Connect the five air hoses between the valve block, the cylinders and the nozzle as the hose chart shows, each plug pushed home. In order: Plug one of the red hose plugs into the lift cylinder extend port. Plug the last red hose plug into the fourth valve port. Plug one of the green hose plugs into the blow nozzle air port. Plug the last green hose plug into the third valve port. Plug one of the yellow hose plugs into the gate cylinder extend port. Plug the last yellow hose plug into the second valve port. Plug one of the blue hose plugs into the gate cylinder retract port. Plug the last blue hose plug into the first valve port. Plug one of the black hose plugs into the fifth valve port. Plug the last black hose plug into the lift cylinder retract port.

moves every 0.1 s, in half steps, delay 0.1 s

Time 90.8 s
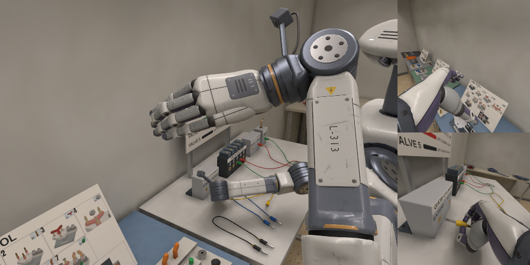C522 R519683523476586546564478574002t518534606i518558608m506545563r490543556l478542551e595642489 L496538365448567553583524551096t515512623i521394624m504394625r487393622l472396602e538575297

R488498508499492496500
R489498506498496498500
R489500506
R491500507
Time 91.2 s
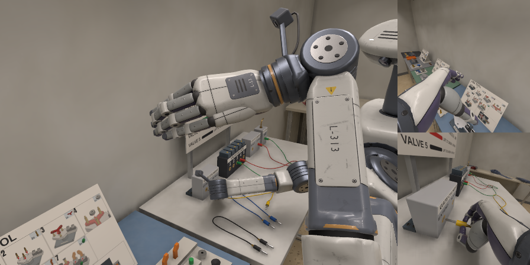C522 R517683524477587544561478576002t518534606i518558608m506545564r490543556l478542551e595641490 L496538365448567553583524551096t515512623i521394624m504394625r487393622l472396602e538575297

R491500507e490488510
R489498504e490484512
R493500505e490488509
hold
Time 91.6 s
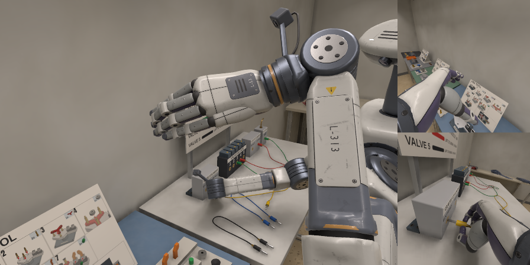C522 R515683525477587544561478576002t518534606i518558608m506545564r490543556l478542551e592638491 L496538364448567553583524551096t515512623i521394624m504394625r487393622l472396602e538575297

R500500502
hold
hold
R498500502t501506497i501495498r500500501
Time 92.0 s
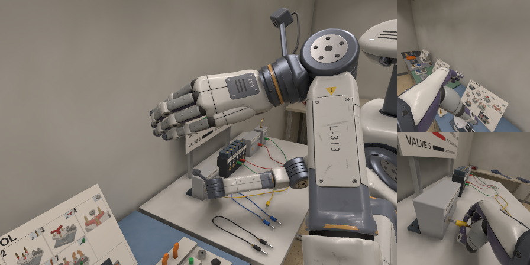C522 R514683526476587544561478576002t518534606i518558608m506545564r490543556l478542551e592638492 L496538364448567553583524551096t515512623i521394624m504394625r487393622l472396602e538575297

R496500501t501509495i502492496m500499501
R493500503t501511495i502490495m500499500
R491500505t501511495m500500499r500500499e491490505
R487498506t502512494i502489494e486484508
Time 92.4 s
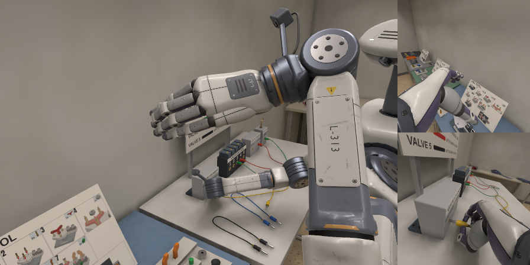C522 R514683526477587544561478576001t518534606i519558608m506544564r490543557l478542552e591637491 L496538364448567553583524551096t515512623i521394624m504394625r487393622l472396602e538575297

R484498509t502514492i502487492e483482505
R480500511t503516491i502485491e481480503
R478500510t502519489i500483489e480480501
R474498512t505520488i501481487l500500499e478476498
